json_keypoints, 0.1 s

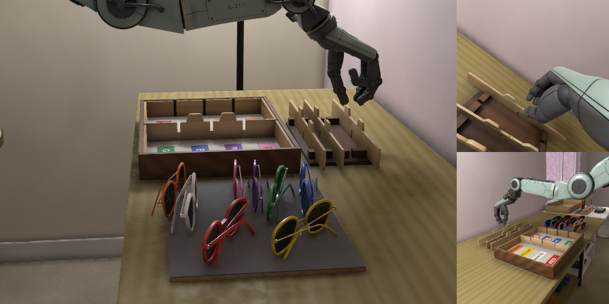R 905 -36 107, 7 0 -100, 100 -4 7, 14, tips 20 40 149, 30 72 150, 8 73 150, -14 48 79. Base. Camera 426 -1301 467, 15 93 -35, 99 -16 0
{"arm": {"points": [896.3, -36.2, 226.4, 888.1, -35.5, 105.6, 921.5, -36.7, 107.9], "thumb": [19.7, 39.6, 148.9], "index": [30.5, 71.8, 150.3], "middle": [8.2, 72.6, 150.0], "ring": [-13.8, 48.2, 79.3]}, "base": [0.0, 0.0, 0.000]}

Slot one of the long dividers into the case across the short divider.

{"arm": {"points": [901.7, -36.5, 226.3, 893.7, -35.6, 105.4, 927.0, -37.7, 107.8], "thumb": [19.8, 39.4, 148.9], "index": [30.5, 72.3, 150.3], "middle": [8.2, 72.9, 149.9], "ring": [-13.8, 48.2, 79.4]}}
